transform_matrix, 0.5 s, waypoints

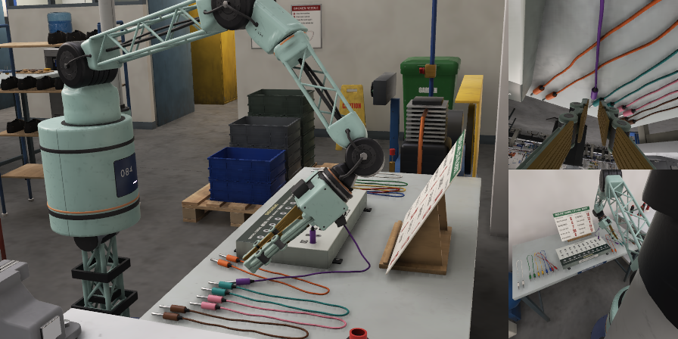R 714 -398 63, -68 -31 -67, 41 -91 -1, 21. Base. Camera 1190 -1620 633, -35 90 -26, 94 35 -4
matrix: 0.604 0.414 -0.681 0.714 0.279 -0.910 -0.306 -0.398 -0.747 -0.005 -0.665 0.063; gripper: 0.021
base: 0.000 0.000 0.000

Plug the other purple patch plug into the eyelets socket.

matrix: 0.460 0.401 -0.793 0.702 0.201 -0.916 -0.346 -0.403 -0.865 0.000 -0.502 0.025
